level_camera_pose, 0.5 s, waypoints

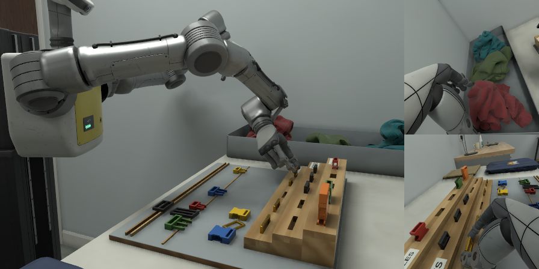R 254 269 894, 62 72 -31, -47 1 -88, 15, tips 15 26 134, 17 68 135, 7 47 72, -11 45 64. L 142 35 1308, 0 100 0, -100 0 3, 104, tips 9 10 133, 25 -112 135, 6 -113 135, -11 -113 131. Base. Camera 329, 0 19 98, 100 0 0
R564567473562572469453501412015t500500500i500500500m500500500r500500500 L536509577500600500400500503104t500500500i500500500m500500500r500500500 B500500500

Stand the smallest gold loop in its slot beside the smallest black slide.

R564570473562572469454501411000t498504499i501495499 B500501500
